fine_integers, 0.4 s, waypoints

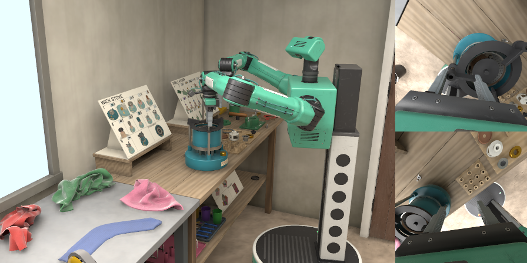R 462 -93 1050, 0 0 -100, -71 -71 0, 71. L 517 157 1023, 0 1 -100, 25 -97 -1, 60. Base. Camera 256 2037 1570, 16 -94 -30, -99 -17 0
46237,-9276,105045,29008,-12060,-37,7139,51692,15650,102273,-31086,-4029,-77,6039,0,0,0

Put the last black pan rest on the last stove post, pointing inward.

46238,-9257,105078,29001,-12057,-32,7139,51708,15654,100697,-31087,-4032,-83,5058,5,-3,2
